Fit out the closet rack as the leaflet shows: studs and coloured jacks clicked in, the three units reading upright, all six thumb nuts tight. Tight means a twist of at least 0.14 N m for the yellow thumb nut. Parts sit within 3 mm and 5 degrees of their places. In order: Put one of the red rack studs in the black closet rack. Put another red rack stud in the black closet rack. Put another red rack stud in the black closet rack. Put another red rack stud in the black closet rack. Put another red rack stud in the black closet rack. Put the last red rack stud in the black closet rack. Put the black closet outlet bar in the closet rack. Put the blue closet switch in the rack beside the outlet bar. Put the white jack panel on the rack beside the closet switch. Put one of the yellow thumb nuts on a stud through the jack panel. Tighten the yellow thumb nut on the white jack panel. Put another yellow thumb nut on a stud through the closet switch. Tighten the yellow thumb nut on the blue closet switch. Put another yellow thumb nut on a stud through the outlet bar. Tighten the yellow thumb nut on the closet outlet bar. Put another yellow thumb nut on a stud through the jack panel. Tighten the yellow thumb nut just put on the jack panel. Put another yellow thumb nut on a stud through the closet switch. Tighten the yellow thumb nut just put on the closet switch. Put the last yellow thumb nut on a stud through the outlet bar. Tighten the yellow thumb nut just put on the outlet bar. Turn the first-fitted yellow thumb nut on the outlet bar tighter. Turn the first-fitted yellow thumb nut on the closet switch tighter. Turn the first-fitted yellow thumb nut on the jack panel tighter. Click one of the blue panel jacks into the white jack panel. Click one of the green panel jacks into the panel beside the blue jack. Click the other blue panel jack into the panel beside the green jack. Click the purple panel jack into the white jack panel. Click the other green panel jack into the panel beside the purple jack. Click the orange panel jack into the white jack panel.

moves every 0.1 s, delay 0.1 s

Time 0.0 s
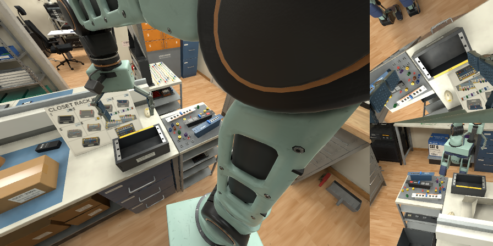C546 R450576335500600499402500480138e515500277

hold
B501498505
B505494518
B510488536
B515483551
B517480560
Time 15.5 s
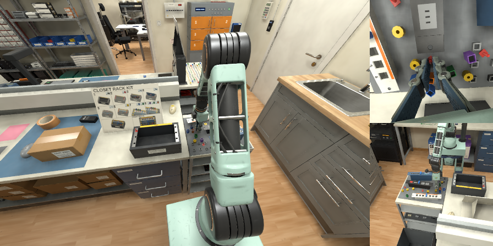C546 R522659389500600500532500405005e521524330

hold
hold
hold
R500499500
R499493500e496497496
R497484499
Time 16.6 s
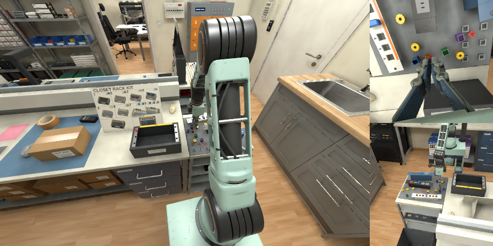C546 R510641386500600500523500403004e514514316

R443475484500511500500
R441479483499512500500
R441482483499512500500
R441486483499513501500
R440488483500513501500e476502490
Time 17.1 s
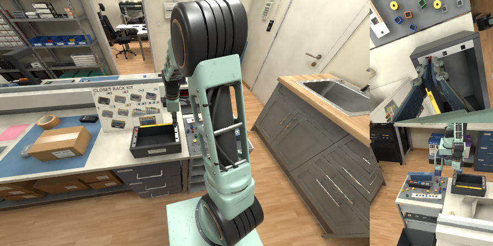C546 R478628377501600500502500400004e503511307

R439492483500512501500
R437494482500512501500
R439498483500511501500
R442502484500510500500
R448506485500508500500
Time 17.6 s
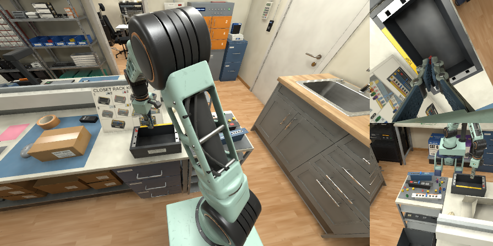C546 R445625368501600500479500402004e489516304

R455510487500507501500
R468515491500505502500
R480518494500503501500
R489515497
R496511499
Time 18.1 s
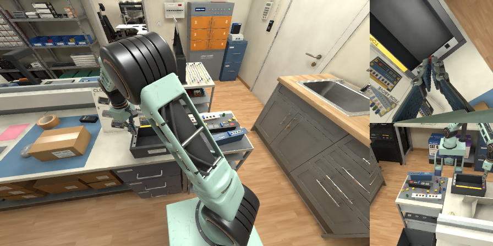C546 R426632362501600500469500405004e479522306

hold
hold
hold
hold
R500502501
R500504501
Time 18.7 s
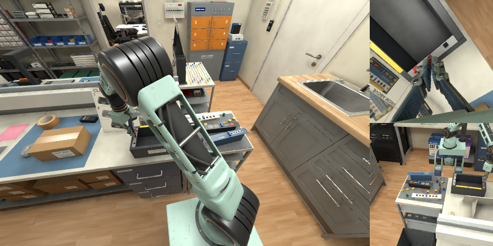C546 R426634362501600500469500405004e479523306

R500506501
R500506500
R500506500
R500507500
R500508500
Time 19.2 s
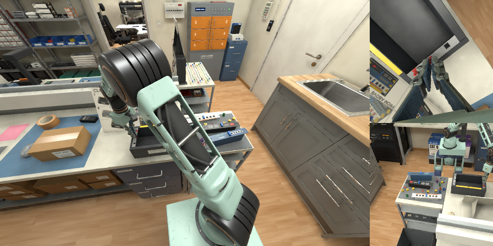C546 R426637363501600500469500405004e478524307

R500510500
R500511500
R500511500
R500509500
R500505500
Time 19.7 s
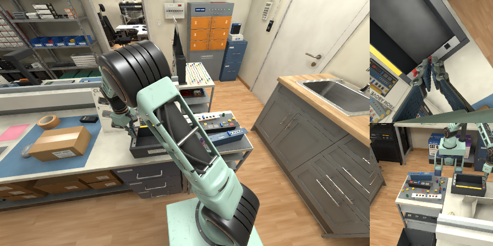C546 R426637363500600500469500405004e478524308

R500503500
R500500500
hold
hold
R500500500500500500510
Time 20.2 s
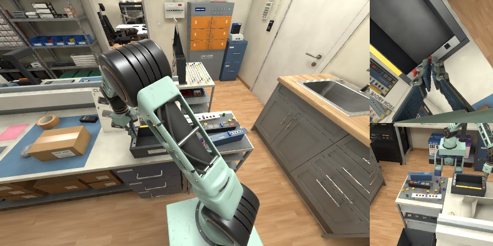C546 R426637363501600500469500405004e478524307

R500500500500500500509
hold
hold
R500496501
R500490501
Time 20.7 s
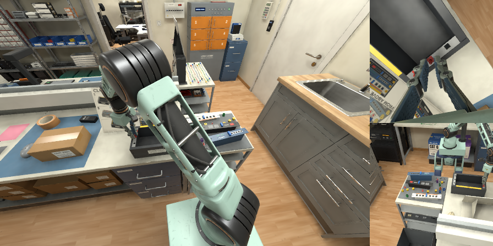C546 R426637363501600500469500405015e479523307

R505485500500501500509
R513482500500503500500
R527484500500511500500e514485489
R543489501499521500500e519481487
R553495500499529500500e522481487
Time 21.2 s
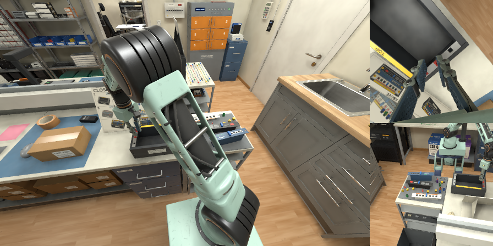C546 R438629363500600500454500411024e485517302

R557498501500534500500
R555501500500537500500
R552503500499537500500
R549504500499536499500
R547505500500536499500
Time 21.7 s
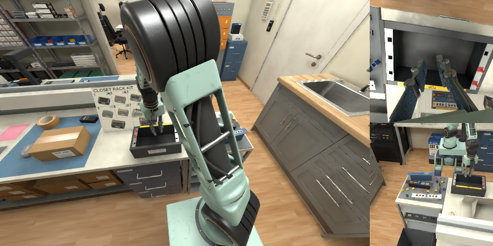C547 R467630363499600500408499460024e496509297

R546505500500537499500
R546506500500537499500
R545507501500536500500
R545508500500536500500
R547509500500537499500
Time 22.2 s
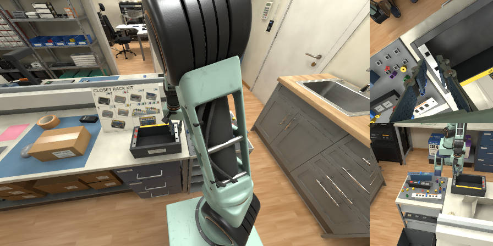C546 R492633363499600500404499528024e502507296

R548510500500537499500
R549513501500536500500e500503509
R550515500500536500500
R548517500500532499500
R543519500500527499500
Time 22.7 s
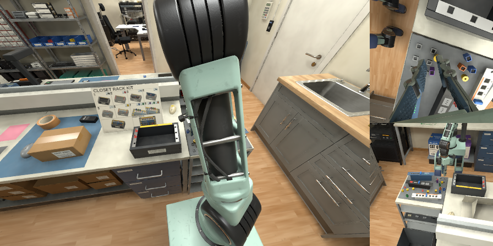C546 R518640363500600500443500582024e504509302

R534521500500522500500
R523521500500516500500
R513517500500509499500
R506512500501504499500
R502507500
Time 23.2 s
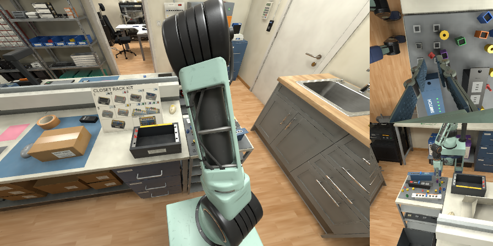C547 R530650363500600500466500594024e504513311

R500503500
hold
hold
R500507501499500500491
R500514501
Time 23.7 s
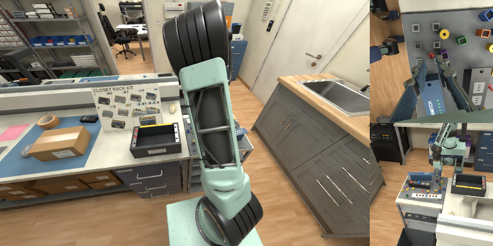C546 R529652363500600500466500594024e504514313

R500517501
R500515501
R500510500
R499506500500500500485
R500503500
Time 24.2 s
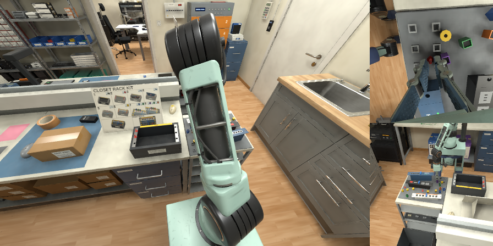C546 R529659363500600499466501594009e503518318

hold
hold
hold
hold
R500499500
R499493499
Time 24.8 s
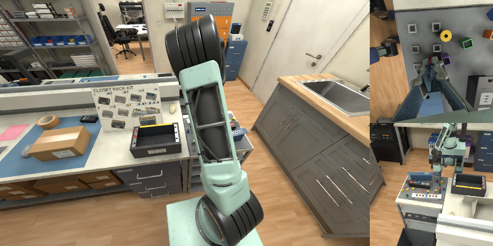C546 R529659363500600499466501594004e504518318

R497484499500499500500
R488471498500496500500
R476461497500493500500
R461459496500491500500
R450463495499488500500
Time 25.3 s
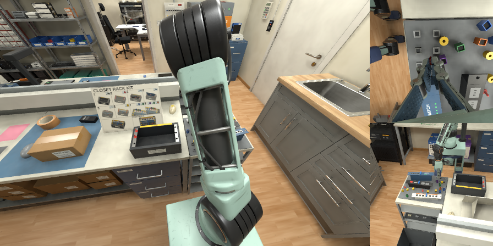C546 R522645362500600500460500591004e502510303

R444470494499486500500
R441475494499486500500
R438479493499485500500
R437482493500484500500e488500485
R437486493500484501500
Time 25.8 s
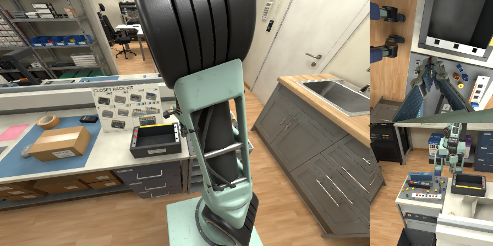C546 R491630359501600500437501578004e499506290

R437489493500484501500
R436491493500484501500
R436494493499485501500
R437498493499486501500
R438502493500487501500
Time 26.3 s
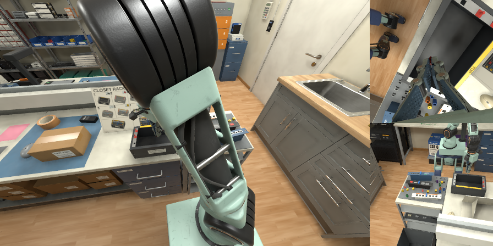C546 R456625356501600499417501556004e487510289

R444506494500488501500
R453510495500491501500
R466515497500494501500
R478518497500496501500
R489516499
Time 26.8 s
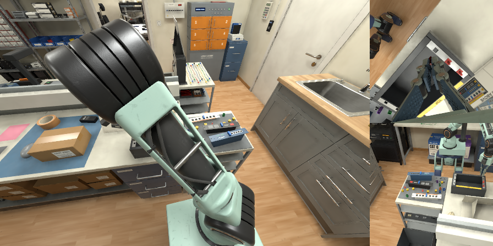C546 R431630353501600499409502541004e475519291

R496511500501499501500e493505499
hold
hold
R501500501
hold
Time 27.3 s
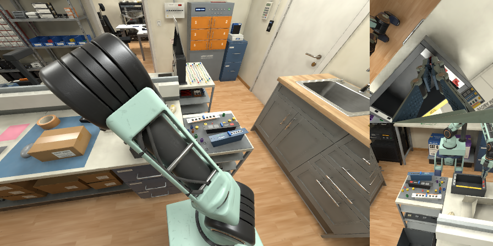C546 R429634352500600500408500539004e473520291

hold
hold
R501502499
R501503499
R500505499
R500506499
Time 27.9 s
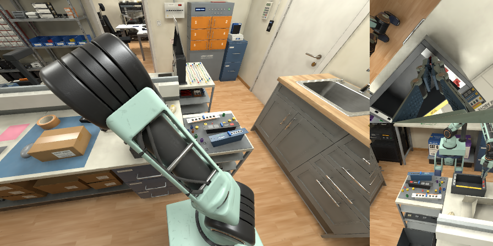C546 R430635352500600500408500539004e473520291

R500507500
R500507500
R500507500
R500509500
R500511500
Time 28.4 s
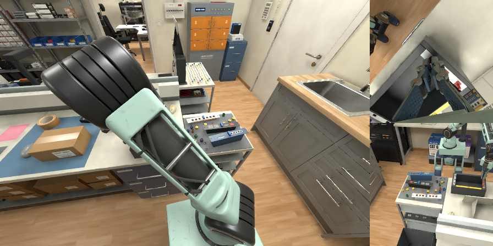C546 R429637353500600500408500540004e472521292

hold
R500508499
R500505499
R500502499
R500500500
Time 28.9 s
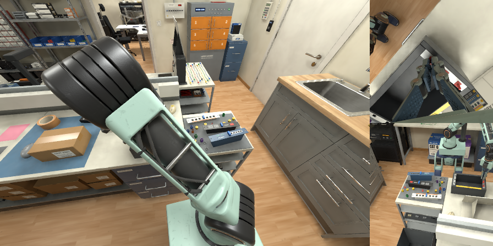C546 R429637352500600500408500540004e472521292

R500499500
hold
hold
R500499499500500500510
R500499499500500500509
hold
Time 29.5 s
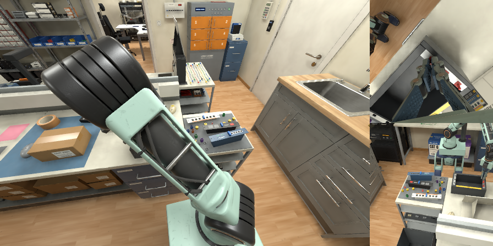C546 R430637352500600500408500540011e473520292

hold
R500497501
R500490501
R505484503500500500509
R515482507
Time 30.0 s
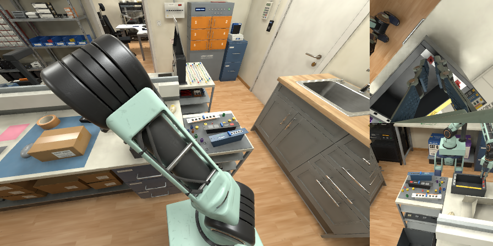C546 R430634352500600500408500539015e475519291

R529485514
R544490521500498500500
R555495525500497500500
R558498527500497500500
R558501527500496499500
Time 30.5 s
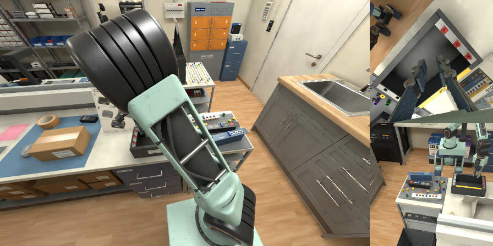C546 R451628362500600500407500537024e486513295

R559502527500496499500
R560503528500496499500e515500516
R560504528500496500500e513502518
R559506527500496500500
R559507527501496499500
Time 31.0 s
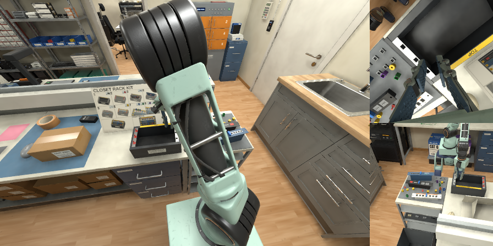C546 R483630377500600499404500529024e495513305

R559508527501496499500
R559509527500496499500
R558510527500496500500
R557511527501496500500
R558513527501496499500
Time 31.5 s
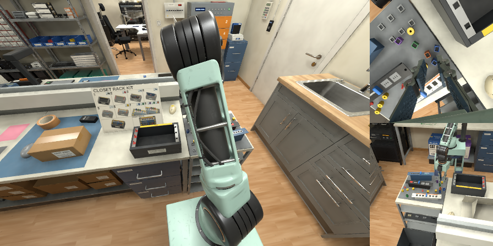C546 R515635392499600499402500522024e505519320

R557515526501496499500
R552517524501497500500
R545518520501498500500
R536519516501498499500e514520522
R525519512
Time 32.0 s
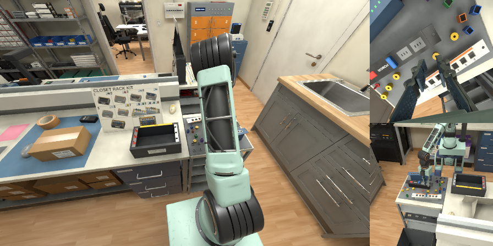C546 R543644404499600500401499516024e517530335

R515517508501499500500
R507513503
R502507501
R499503500
hold
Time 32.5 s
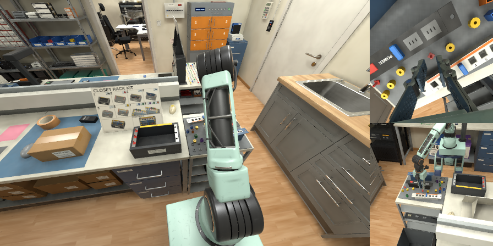C546 R549651407499600500401499514024e520534339

hold
hold
R500507501500500499491
R501514502
R500517502
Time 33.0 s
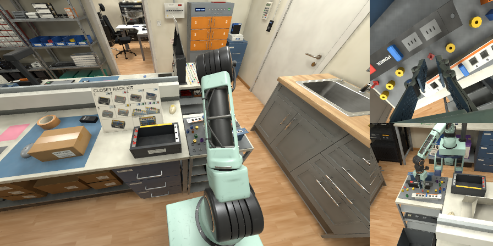C546 R549654408500600500401500515015e519536340

R500514501
R500511500
R500507500500500500485
R500503500
hold
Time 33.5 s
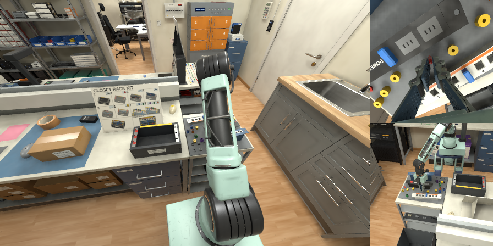C546 R549659408500600500401500515005e520538342

hold
hold
hold
R500499500
R500493500
R498486499500501500500
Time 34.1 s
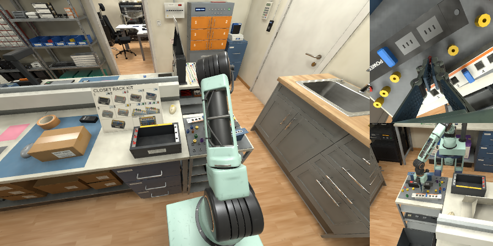C547 R549659408500600500401500515004e520538341

R489475495500503500500
R477467491500505500500
R465464486500508500500
R457468482499510500500
R451473480499512500500
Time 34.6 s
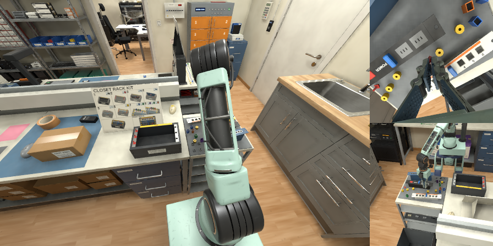C546 R537643403500600501403500524004e511526330

R448477479499513500500
R446480478499513500500e472486472
R447483479499513500500
R447487479499513500500
R448491480499512500500
